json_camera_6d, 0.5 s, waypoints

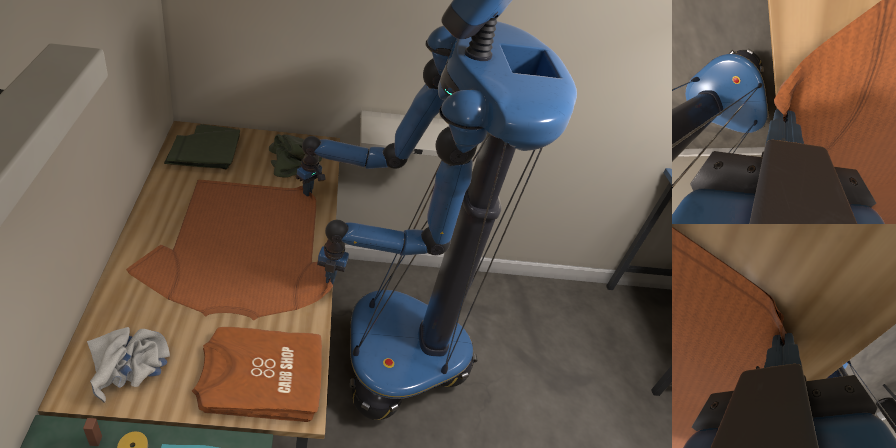R -116 -131 2326, -10 75 66, 73 -40 56, 5. L -19 189 1972, -10 74 66, -96 -24 13, 5. Base. Camera 1479, 10 -74 -66
{"right": {"position": [-0.116, -0.131, 2.326], "rotation": [-0.680, -0.536, 0.499, 0.725, -0.395, 0.563], "gripper": 0.005}, "left": {"position": [-0.019, 0.189, 1.972], "rotation": [-0.256, 0.624, -0.738, -0.962, -0.242, 0.129], "gripper": 0.005}, "base": [0.000, 0.000, 0.000]}

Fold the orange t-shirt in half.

{"right": {"position": [-0.052, -0.128, 2.326], "rotation": [-0.680, -0.535, 0.500, 0.726, -0.397, 0.562], "gripper": 0.007}, "left": {"position": [0.045, 0.191, 1.971], "rotation": [-0.257, 0.624, -0.738, -0.962, -0.241, 0.130], "gripper": 0.007}, "base": [0.000, 0.000, 0.000]}
